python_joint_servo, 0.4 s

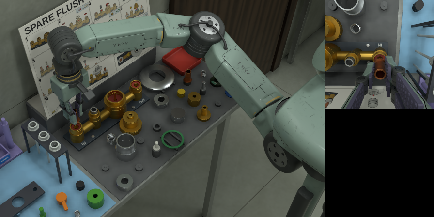R joints 9 109 -85 78 -72 98 -111, 714 304 120, 0 0 -100, -3 100 0, 17. Torso joints 570. Camera -95 815 1246, 45 -47 -76, -70 -72 4
arm.servo_j([0.163, 1.901, -1.489, 1.364, -1.258, 1.717, -1.931])
arm.gripper.move(0.017)
torso.move(0.570)

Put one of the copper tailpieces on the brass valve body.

arm.servo_j([0.167, 1.892, -1.494, 1.376, -1.267, 1.703, -1.928])
arm.gripper.move(0.014)
